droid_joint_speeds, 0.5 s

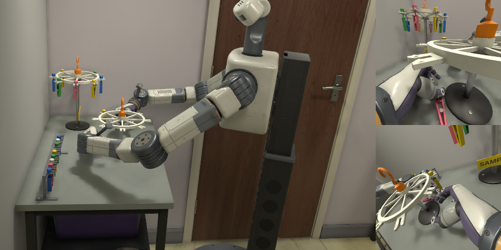R joints 42 35 -51 74 121 -52 -5, 566 -68 72, -43 80 -41, 88 47 -1, 44, tips 15 17 124, 24 76 125, 7 76 126, -10 40 66, -21 39 60. L joints 50 29 -65 61 136 -44 -48, 613 39 26, -22 -71 -66, -73 57 -37, 15, tips 15 -26 125, 15 -68 125, 6 -44 74, -10 -41 66, -22 -39 59. Torso joints 682. Base. Camera -23 1523 748, 17 -92 -36, -97 -22 10

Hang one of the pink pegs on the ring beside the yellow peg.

[0.00, 0.00, 0.00, 0.00, 0.00, 0.00, 0.00, 0.55, 0.000, 0.000, 0.000, 0.000, 0.000, 0.000, 0.000, 0.000, 0.000, 0.000, 0.000, 0.000, 0.000, 0.000, 0.000, 0.38, 0.09, -0.45, 0.05, -0.38, 0.14, 0.33, 0.84, 0.000, -0.003, 0.001, 0.000, 0.000, 0.000, 0.000, 0.000, 0.000, 0.000, 0.000, 0.000, 0.000, 0.000, 0.000, 0.000, 0.000, 0.000, 0.000]
